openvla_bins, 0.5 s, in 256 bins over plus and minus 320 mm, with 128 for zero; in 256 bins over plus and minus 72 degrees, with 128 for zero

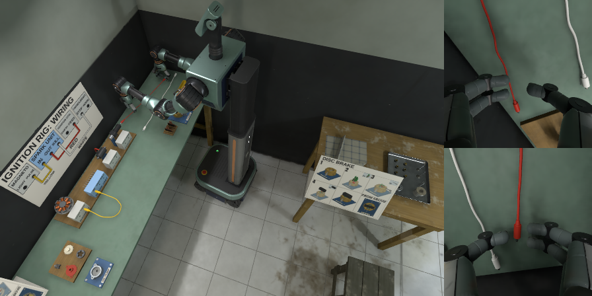R -433 -517 1966, 1 52 85, -90 -37 23, 24, tips 0 -21 130, 12 20 130, -12 20 130. L -598 -258 1775, 2 52 85, 66 64 -40, 23, tips 0 21 129, 12 -19 131, -12 -19 131. Base. Camera 1433, -1 -52 -85

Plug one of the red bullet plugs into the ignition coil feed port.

128 133 136 128 128 128 48 128 128 128 128 128 128 128 128 128 128 128 128 128 128 128 46 128 128 128 128 128 128 128 128 128 128 128 128
